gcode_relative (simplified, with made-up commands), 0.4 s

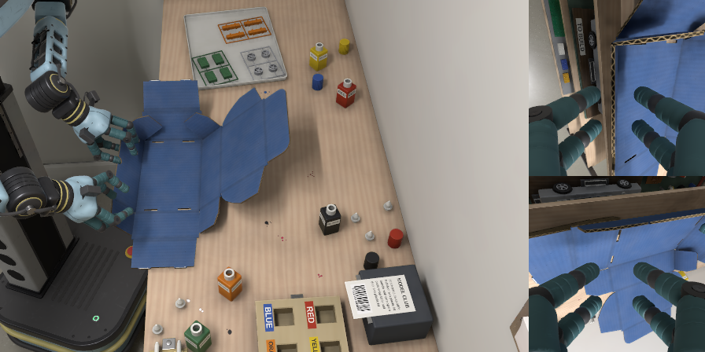R 358 -147 923, 39 59 -70, -49 78 39, 30, tips 18 -23 131, 19 23 131, -19 23 131, -19 -23 131. L 272 35 865, 55 20 -81, 76 28 58, 30, tips 19 23 131, 19 -23 131, -19 -23 131, -19 23 131. Base. Camera 869 -771 1903, -20 61 -77, 95 31 0

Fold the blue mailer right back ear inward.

T1 G91 G1 X81.4 Y12.6 Z-17.5 A8.1 B-1.3 C6.2 S29.9
T2 G91 G1 X0.7 Y-0.1 Z-0.1 A0.0 B0.0 C0.0 S29.3
